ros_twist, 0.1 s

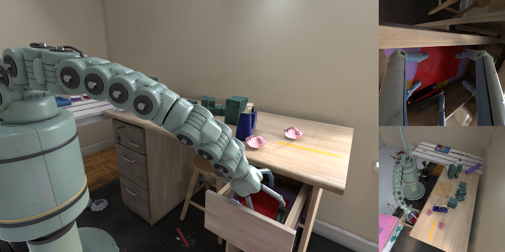R 446 -618 46, 59 -16 -79, 45 -75 49, 120, tips 0 -66 192, 63 -20 191, 39 53 191, -39 53 192, -63 -20 191. Camera -151 -786 523, 74 58 -34, 62 -78 0

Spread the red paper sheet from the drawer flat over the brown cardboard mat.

twist: {linear: {x: 0.003, y: -0.004, z: -0.037}, angular: {x: 0.00, y: 0.00, z: 0.00}}
gripper: {position: 0.120}
thumb: {thumb_x: 0.000, thumb_y: 0.000, thumb_z: 0.000}
index: {index_x: 0.000, index_y: 0.000, index_z: 0.000}
middle: {middle_x: 0.000, middle_y: 0.000, middle_z: 0.000}
ring: {ring_x: 0.000, ring_y: 0.000, ring_z: 0.000}
little: {little_x: 0.000, little_y: 0.000, little_z: 0.000}
